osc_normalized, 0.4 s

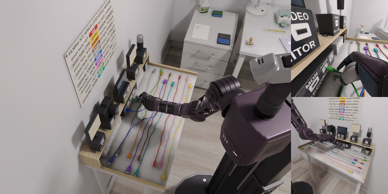R 257 -618 820, 49 -41 -77, -66 -75 -2, 7, tips 13 26 104, 13 54 106, 6 36 59, -8 33 53, -18 32 48. Base. Camera 555 289 2048, -22 -58 -78, -93 36 0

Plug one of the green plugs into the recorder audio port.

[-0.007, 0.002, -0.002, -0.017, 0.008, 0.017, 0.82, 0.000, 0.000, 0.000, 0.000, 0.000, 0.000, -0.001, 0.005, 0.016, 0.001, -0.001, 0.007, 0.001, 0.003, 0.008, 0.000, 0.000, 0.000]
